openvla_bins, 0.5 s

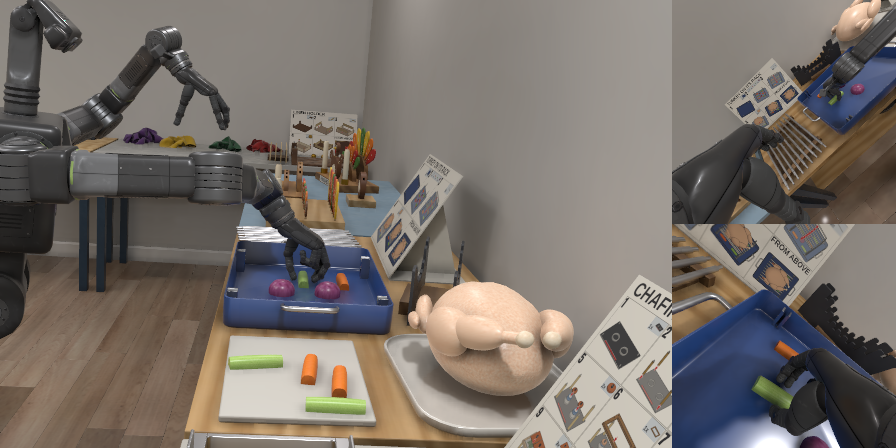R -72 117 1645, -7 97 21, 99 6 8, 32, tips 15 23 124, 24 70 126, 6 70 125, -10 40 62, -21 40 56. L -345 -256 1830, -8 97 21, -99 -10 7, 96, tips 15 12 123, 21 -106 124, 4 -106 125, -13 -107 122, -28 -104 102. Base. Camera 1349, 8 -97 -21

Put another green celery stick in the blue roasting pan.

130 89 113 129 110 124 106 128 125 128 128 130 128 128 130 128 128 128 129 128 128 129 128 128 128 128 128 128 255 128 128 128 128 128 128 128 128 128 128 128 128 128 128 128 128 128 128
